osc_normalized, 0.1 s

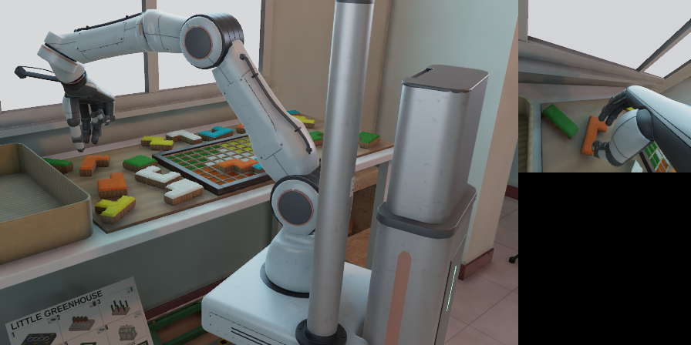R 761 -62 100, -2 0 -100, 45 -89 -1, 46, tips 21 33 176, 34 100 178, 9 100 177, -14 57 94, -30 55 84. Base. Camera -340 865 570, 47 -80 -37, -85 -52 4

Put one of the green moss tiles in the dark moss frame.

[0.086, 0.062, -0.042, 0.000, -0.002, -0.057, 0.32, 0.000, 0.000, 0.000, 0.000, 0.000, 0.000, 0.000, 0.000, 0.000, 0.000, 0.000, 0.000, 0.000, 0.000, 0.000, 0.000, 0.000, 0.000]
